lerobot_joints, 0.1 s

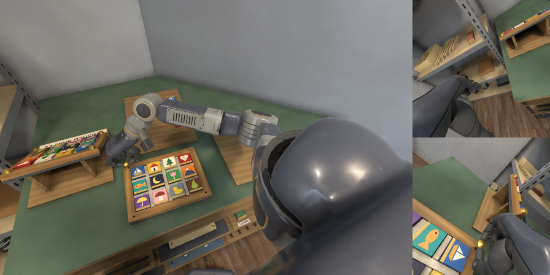R joints 42 62 -79 81 83 -62 -38, 533 -101 41, 1 4 -100, 39 92 4, 6, tips 18 32 106, 18 61 108, 6 44 65, -11 43 57, -22 41 52. L joints 88 62 -55 126 68 -99 19, 373 341 204, 0 0 -100, -100 0 0, 96, tips 15 12 123, 21 -106 124, 4 -106 125, -13 -107 122, -28 -104 102. Torso joints 583. Base. Head -43 49. Camera 90 -52 591, 48 -45 -76, -68 -73 0
{"right_j1.pos": 42.4, "right_j2.pos": 61.9, "right_j3.pos": -79.4, "right_j4.pos": 80.7, "right_j5.pos": 83.3, "right_j6.pos": -62.2, "right_j7.pos": -37.6, "right_grip.pos": 6, "right_thumb_x.pos": 17.7, "right_thumb_y.pos": 31.8, "right_thumb_z.pos": 105.9, "right_index_x.pos": 18.2, "right_index_y.pos": 61.3, "right_index_z.pos": 107.7, "right_middle_x.pos": 6.0, "right_middle_y.pos": 44.3, "right_middle_z.pos": 65.0, "right_ring_x.pos": -10.5, "right_ring_y.pos": 42.6, "right_ring_z.pos": 57.1, "right_little_x.pos": -21.8, "right_little_y.pos": 40.7, "right_little_z.pos": 52.3, "left_j1.pos": 87.9, "left_j2.pos": 62.4, "left_j3.pos": -54.5, "left_j4.pos": 125.9, "left_j5.pos": 68.3, "left_j6.pos": -99.2, "left_j7.pos": 19.3, "left_grip.pos": 100, "left_thumb_x.pos": 15.1, "left_thumb_y.pos": 12.0, "left_thumb_z.pos": 123.1, "left_index_x.pos": 21.1, "left_index_y.pos": -105.7, "left_index_z.pos": 124.2, "left_middle_x.pos": 4.0, "left_middle_y.pos": -106.2, "left_middle_z.pos": 125.3, "left_ring_x.pos": -12.5, "left_ring_y.pos": -106.9, "left_ring_z.pos": 121.5, "left_little_x.pos": -28.1, "left_little_y.pos": -104.4, "left_little_z.pos": 102.2, "t1.pos": 582.9, "forward.pos": 0.0, "left.pos": 0.0, "turn_left.pos": 0.0, "pan.pos": -42.8, "tilt.pos": 49.0}

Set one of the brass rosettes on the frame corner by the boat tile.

{"right_j1.pos": 42.5, "right_j2.pos": 62.0, "right_j3.pos": -79.3, "right_j4.pos": 80.6, "right_j5.pos": 83.4, "right_j6.pos": -62.4, "right_j7.pos": -37.8, "right_grip.pos": 2, "right_thumb_x.pos": 17.6, "right_thumb_y.pos": 33.5, "right_thumb_z.pos": 104.4, "right_index_x.pos": 18.1, "right_index_y.pos": 57.0, "right_index_z.pos": 106.2, "right_middle_x.pos": 6.0, "right_middle_y.pos": 44.3, "right_middle_z.pos": 65.0, "right_ring_x.pos": -10.7, "right_ring_y.pos": 42.9, "right_ring_z.pos": 56.9, "right_little_x.pos": -21.4, "right_little_y.pos": 40.7, "right_little_z.pos": 52.3, "left_j1.pos": 87.9, "left_j2.pos": 62.4, "left_j3.pos": -54.5, "left_j4.pos": 125.9, "left_j5.pos": 68.3, "left_j6.pos": -99.2, "left_j7.pos": 19.3, "left_grip.pos": 100, "left_thumb_x.pos": 15.1, "left_thumb_y.pos": 12.0, "left_thumb_z.pos": 123.1, "left_index_x.pos": 21.1, "left_index_y.pos": -105.7, "left_index_z.pos": 124.2, "left_middle_x.pos": 4.0, "left_middle_y.pos": -106.2, "left_middle_z.pos": 125.3, "left_ring_x.pos": -12.5, "left_ring_y.pos": -106.9, "left_ring_z.pos": 121.5, "left_little_x.pos": -28.1, "left_little_y.pos": -104.4, "left_little_z.pos": 102.2, "t1.pos": 583.0, "forward.pos": 0.1, "left.pos": -0.2, "turn_left.pos": 0.0, "pan.pos": -42.7, "tilt.pos": 49.0}
